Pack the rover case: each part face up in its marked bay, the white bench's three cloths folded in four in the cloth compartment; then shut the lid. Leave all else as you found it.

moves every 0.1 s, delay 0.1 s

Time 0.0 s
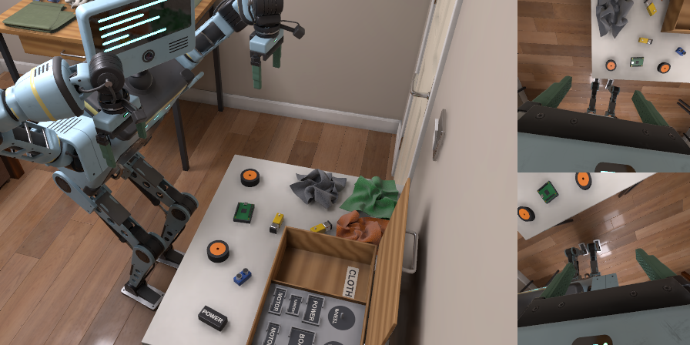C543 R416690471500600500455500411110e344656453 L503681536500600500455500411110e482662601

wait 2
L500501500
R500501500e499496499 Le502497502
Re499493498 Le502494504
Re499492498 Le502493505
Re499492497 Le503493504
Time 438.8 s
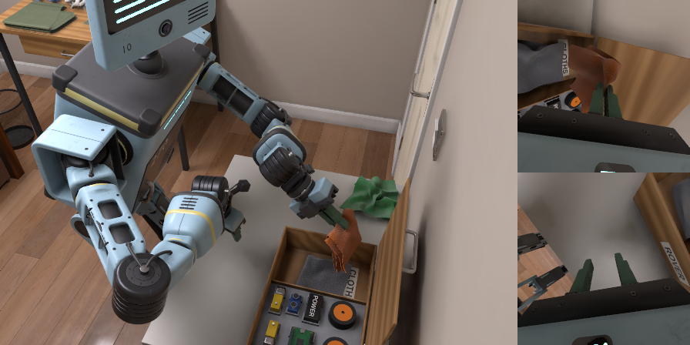C543 R477747451515597520580500440040e444682368 L548722432572565473561424478004e504709519

L505509493500497501500e495497490
L505510496500498501500
L504509496500498501500
L503509497
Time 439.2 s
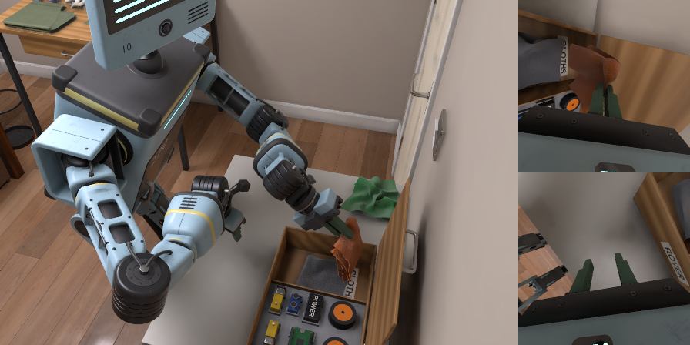C543 R477747451515597520580500440040e444682368 L550726429572566478563425481004e502708515

L502504497500500501500
L501502499
hold
hold
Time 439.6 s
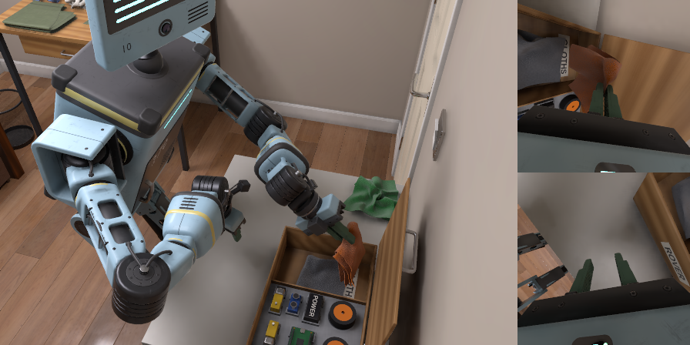C543 R477747451515597520580500440040e444682368 L551728428571567478564426481004e501708514

hold
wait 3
L500502499
L500505499
L500509500
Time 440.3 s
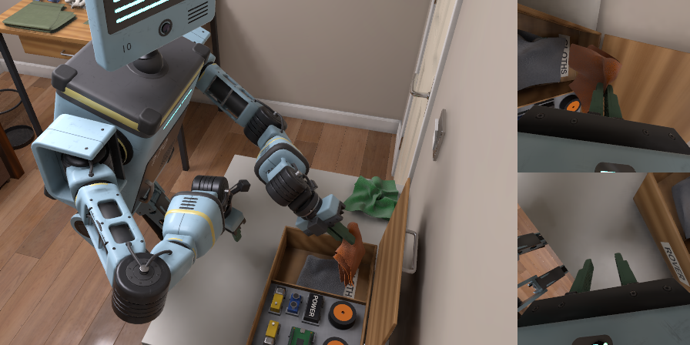C543 R477747451515597520580500440040e444682368 L551729427571567478564426481004e501708514

L501513500
L501515500
L500514499
L499514499
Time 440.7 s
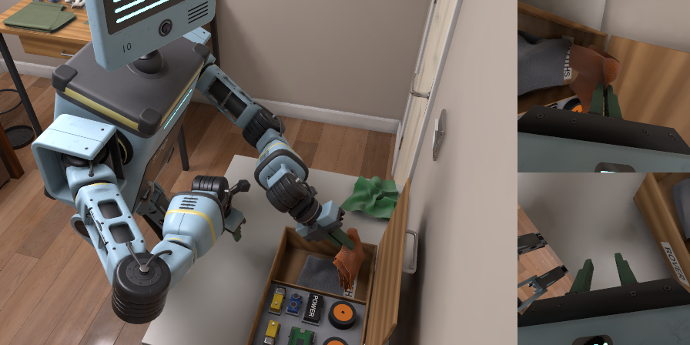C543 R477747451515597520580500440040e444682368 L551735427571567478564426481004e500711514

L499513500500500501500
L498512501
L498511501501500501500
L497511501501500501500e500502501
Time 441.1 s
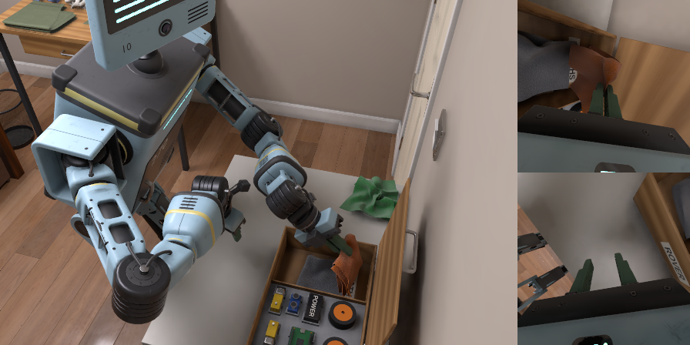C543 R477747451515597520580500440040e444682368 L550741428570568479565427480004e498713514

L495510501500500501500
L494509502500500502500
L493509502501500503500
L493509502
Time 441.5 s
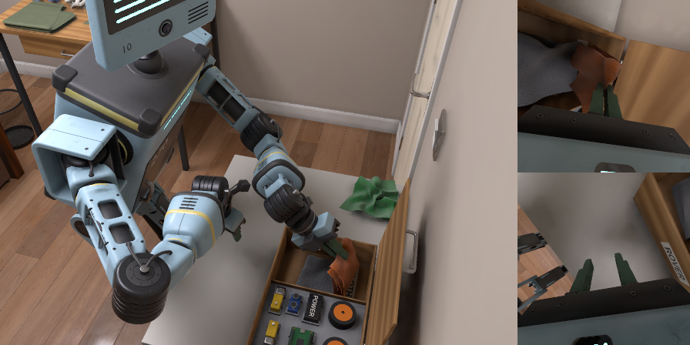C543 R477747451515597520580500440040e444682368 L548745428568570479567429480004e498715515

L493509502501500502500
L493509502501500503500
L493509502501500504500
L492509502501500504500
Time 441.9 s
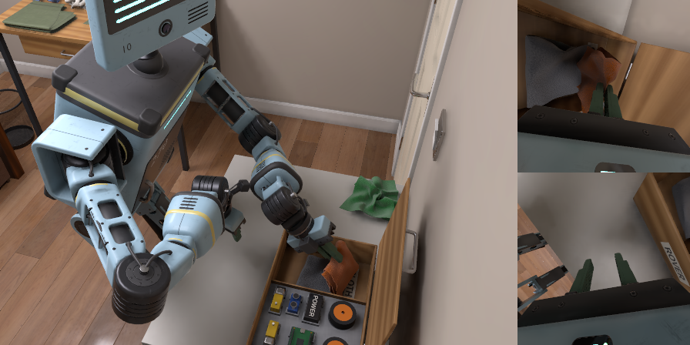C543 R477747451515597520580500440040e444682368 L545749429565573481570432479004e497717516

L491509502501500505500
L491509502501500505500
L491508502502500505500
L492508502502500505500
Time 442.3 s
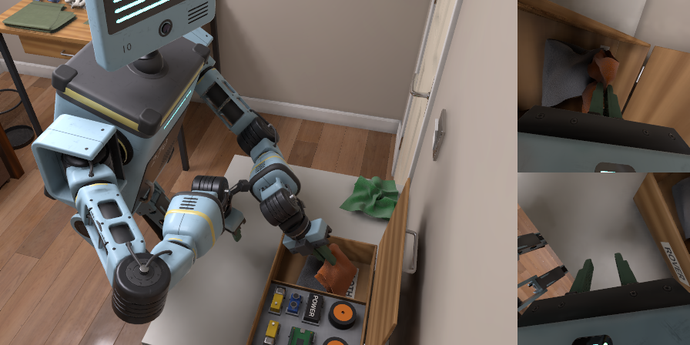C543 R477747451515597520580500440040e444682368 L541753430560578482575438477004e496719516

L492509503501500506500
L492509503502500506500
L493508502502500506500e500498499
L493508502502500507500
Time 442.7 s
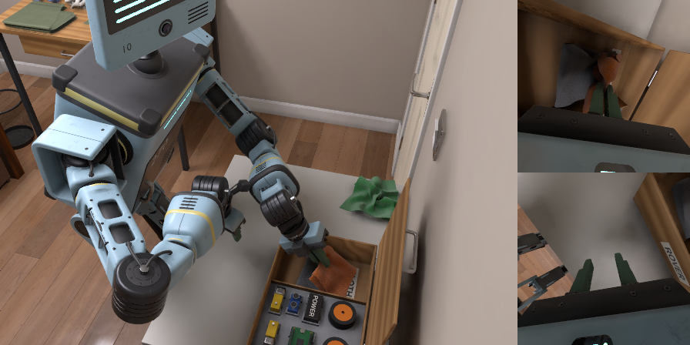C543 R477747451515597520580500440040e444682368 L537757431553584484580445476004e495719515

L494508503502500508500
L493508502502500508500
L494507501502500507500
L496505501502500505500
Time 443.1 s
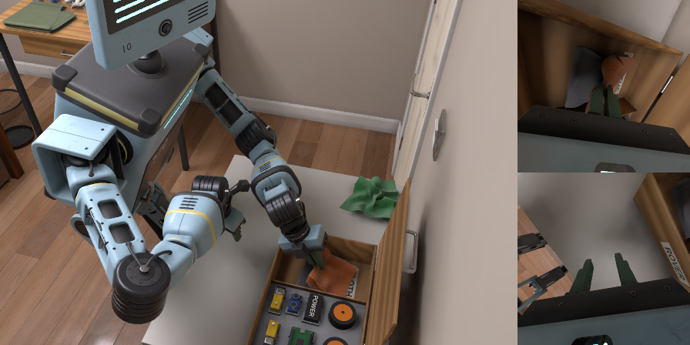C543 R477747451515597520580500440040e444682368 L534760432543589487586455474004e494719514

L497503501501500503500
hold
L500501500
hold
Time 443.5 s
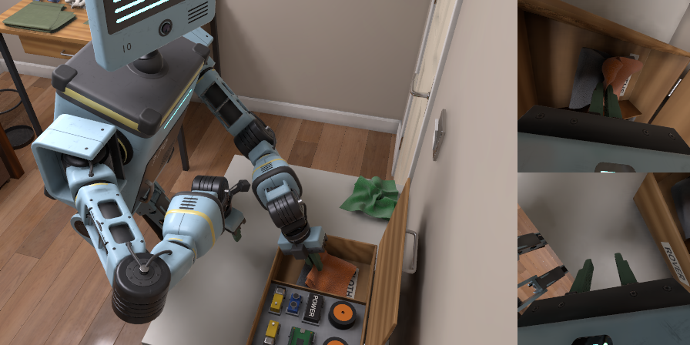C543 R477747451515597520580500440040e444682368 L534761433540591488587458474004e494719514

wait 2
L499501500500500501500
L499502500501500502500
L498504501501500504500
L497506501501500506500
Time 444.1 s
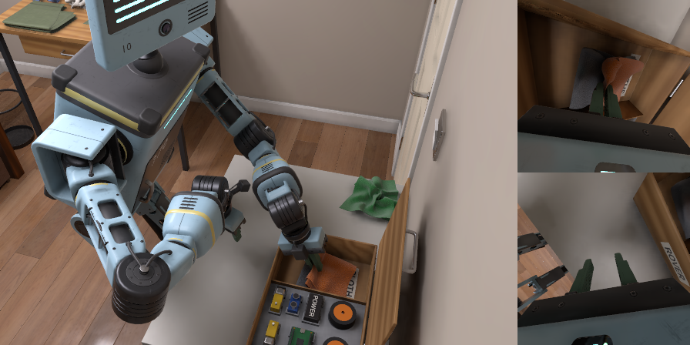C543 R477747451515597520580500440040e444682368 L533762433538592489588460473004e493718513

L497507501502500506500
L497506500502500506500e503493496
L498504500501500505500e505492499
L500503501e504495500
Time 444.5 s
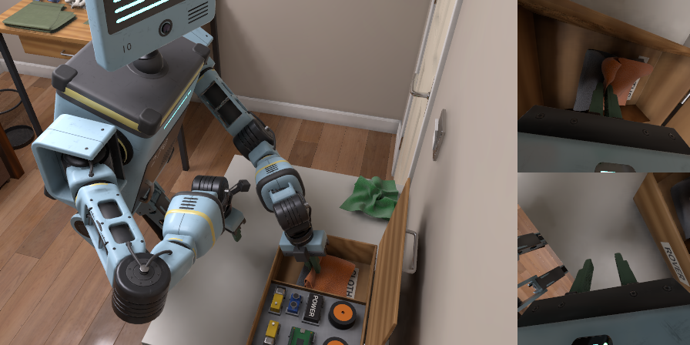C543 R477747451515597520580500440040e444682368 L532765433530595491591469473004e494716512

L500501500500500501500
hold
hold
hold
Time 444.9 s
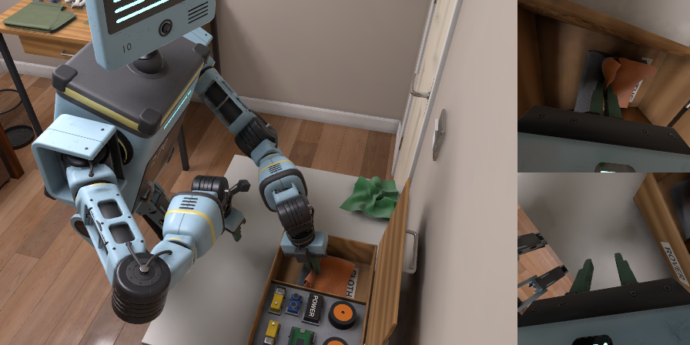C543 R477747451515597520580500440040e444682368 L532765433528595491591470473004e495715512

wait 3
Le505495501
Le508492502
L500499501500500501514
L499500501501500503500e503494499
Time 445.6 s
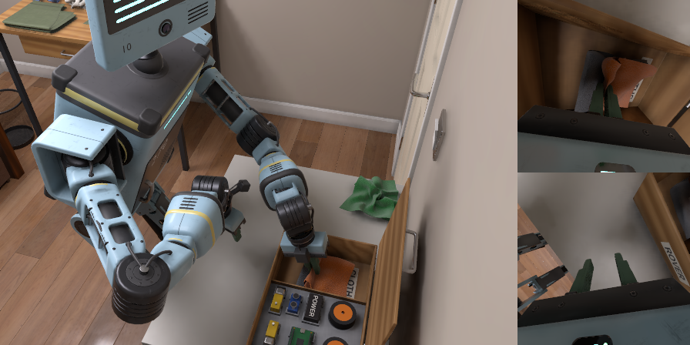C543 R477747451515597520580500440040e444682368 L532765433528596491591470472004e497713512

L499499500501500503500e503492498
Le506490499
L500500500500500501500e508488501
Le509486502
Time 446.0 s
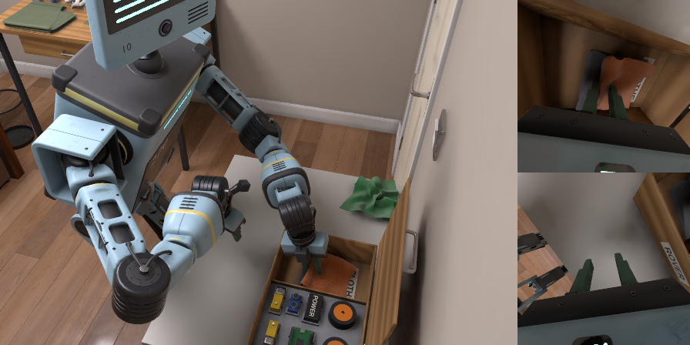C543 R477747451515597520580500440040e444682368 L532765433525596492592473472018e499709512

Le509485501
Le509484501
Le508484500
Le506483499
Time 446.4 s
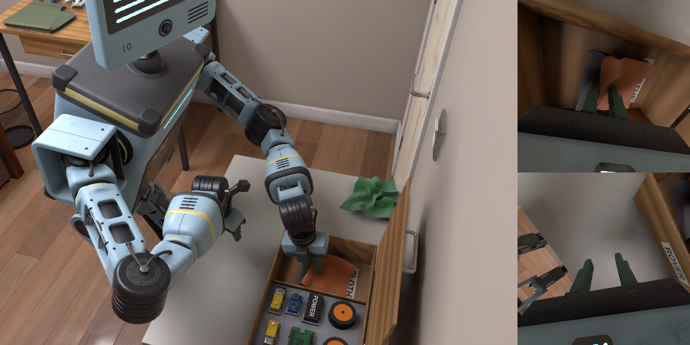C543 R477747451515597520580500440040e444682368 L532765433525597492592474472018e503702512

L499500500500500502500e504485498
L496500501502500506500
L493500502503500509500
L491499502503500510500
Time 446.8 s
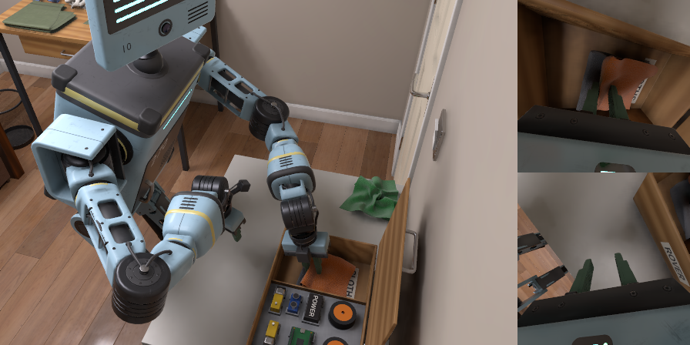C543 R477747451515597520580500440040e444682368 L531765434519598494594480472018e503698510

L490499502502500509500
L489498503502500508500
L490497503502500507500
L491494503502500506500
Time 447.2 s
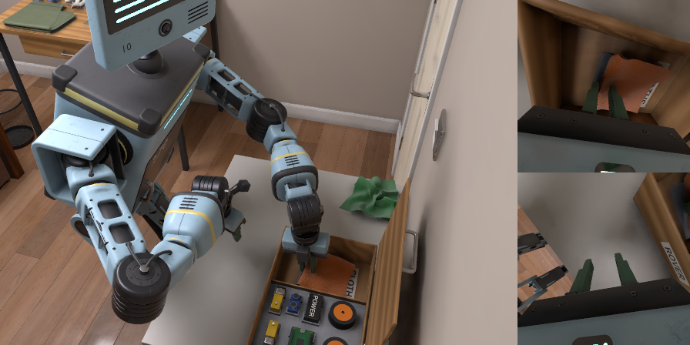C543 R477747451515597520580500440040e444682368 L526764435506600498596493472018e502698509

L493490503502500504500
L496486503501500503500
L499482503
L502477504500500501500
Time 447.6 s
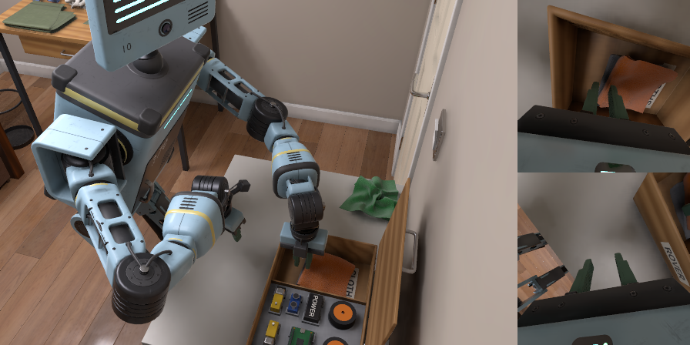C543 R477747451515597520580500440040e444682368 L524759436501600500596499472018e503696510

L505474506
L507471506e509483506
L508471507e509482506
L509471509e509484508
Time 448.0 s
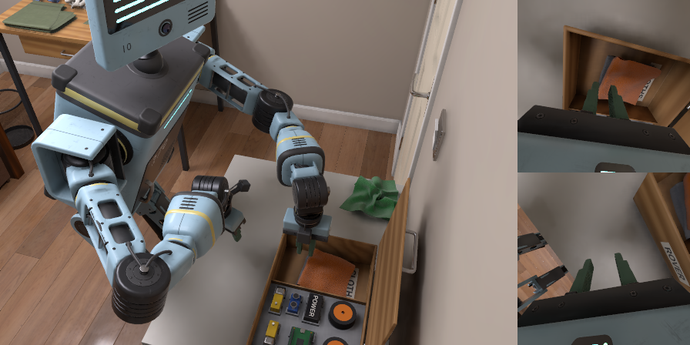C543 R478747451515597520580500440040e444682368 L526747438500600500596500471018e507689514

L509473511e510484510
L508475511e510484511
L507479511
L505486508
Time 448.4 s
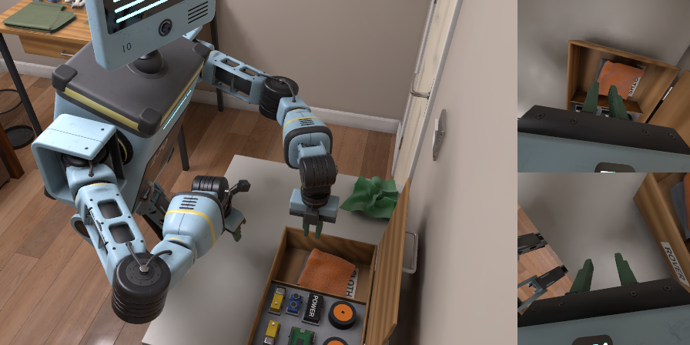C543 R477747451515597520580500440040e444682368 L530736443500600500596500472018e512683518

L503491504
L501496502
hold
hold
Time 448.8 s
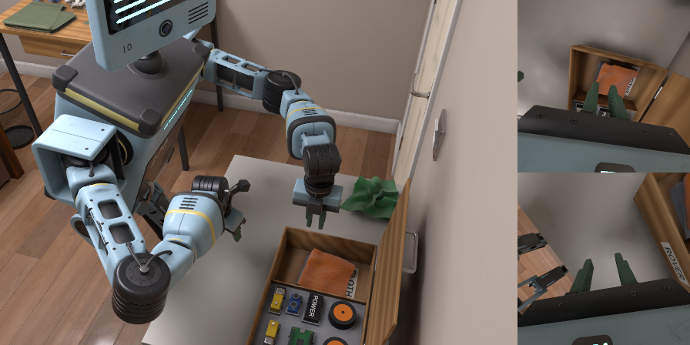C543 R477747451515597520580500440040e444682368 L531732445500600500596500472018e512682520

L500500502500502500512
L501499506500505500500
L502499511499509500500
L502498514499512500500
